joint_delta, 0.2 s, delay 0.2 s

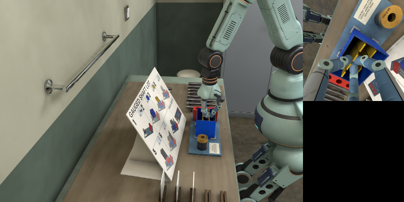R joints -25 15 131 -5 29 28, 301 152 115, -3 0 -100, 100 3 -3, 3, tips 0 -11 147, 7 5 146, -7 5 146. Torso joints 280. Base. Camera 351 1222 750, 16 -87 -47, -99 -16 -3

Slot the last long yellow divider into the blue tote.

R500500500500500500511t500497500i506503500m495503500 B500500500
